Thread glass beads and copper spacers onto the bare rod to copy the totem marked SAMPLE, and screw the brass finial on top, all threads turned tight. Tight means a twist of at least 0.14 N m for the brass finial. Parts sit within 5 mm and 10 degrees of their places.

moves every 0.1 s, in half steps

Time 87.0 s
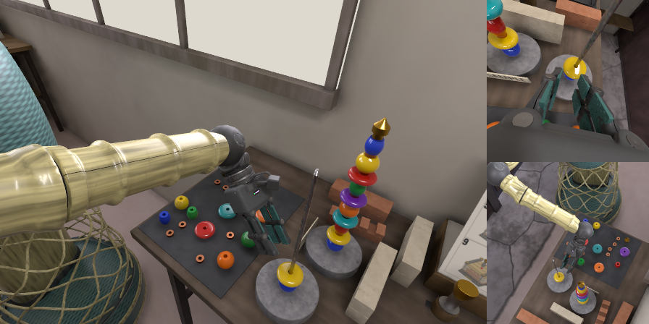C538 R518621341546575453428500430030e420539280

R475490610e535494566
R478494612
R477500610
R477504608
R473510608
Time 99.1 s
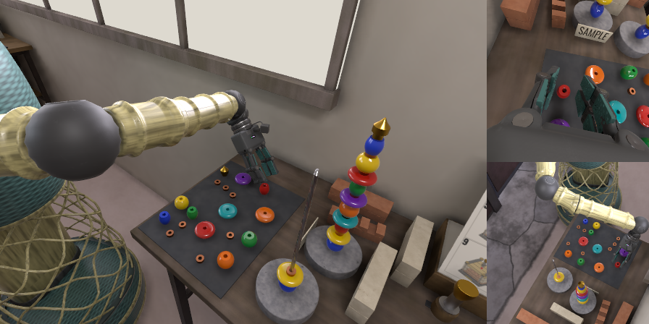C538 R520631407546575453428500431042e441554332

R505514495
R510530490
R510540490
R507540492
R505532495
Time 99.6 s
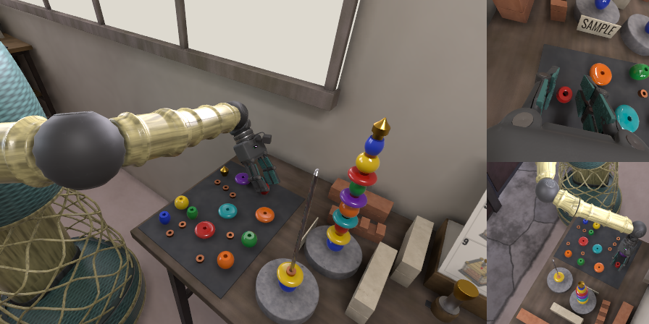C538 R522640405546575453428500431042e442558332

R503524495
R502512498
hold
hold
R500500500500500500484
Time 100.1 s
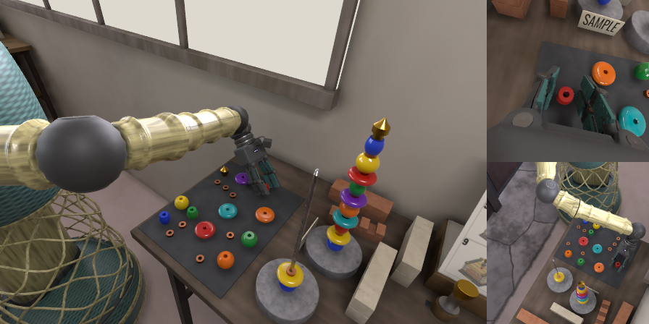C538 R523642404546575453428500431042e442559332

hold
hold
hold
hold
R500498500500500500494
hold
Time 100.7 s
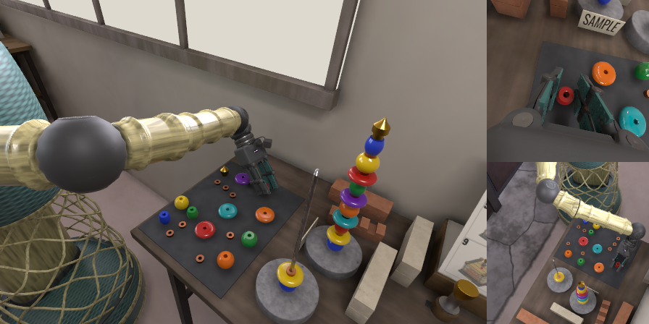C538 R523642404546575453428500431030e442560332

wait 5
R498498500
hold
hold
hold
R500480500
R500456498
R501430494
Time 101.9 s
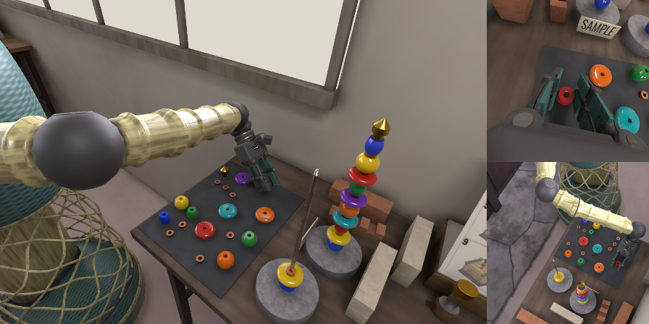C538 R523637404546575453428500431030e442557331

R501412487e490452482
R502402479e488452474
R502400473
R503400467
R503400460498500500500
